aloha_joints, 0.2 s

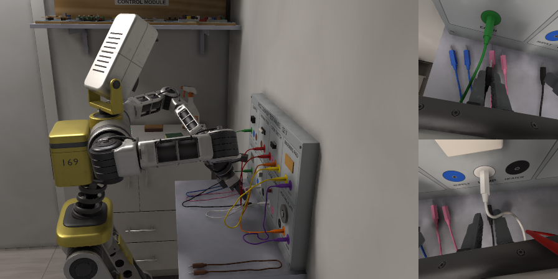R joints 97 9 -117 98 -124 66 -78, 504 5 47, 58 0 -82, 0 -100 0, 20. L joints 95 41 -115 115 47 -60 84, 495 135 54, 57 -7 -82, -13 -99 0, 11. Torso joints 421. Base. Camera 90 -1164 685, 22 92 -32, 97 -23 1
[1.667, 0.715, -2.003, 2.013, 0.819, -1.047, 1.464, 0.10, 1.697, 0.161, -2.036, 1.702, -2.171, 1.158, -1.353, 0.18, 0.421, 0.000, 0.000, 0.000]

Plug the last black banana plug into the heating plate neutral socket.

[1.667, 0.715, -2.002, 2.014, 0.819, -1.048, 1.464, 0.00, 1.645, 0.139, -2.061, 1.639, -2.209, 1.133, -1.338, 0.18, 0.421, 0.000, 0.000, 0.000]
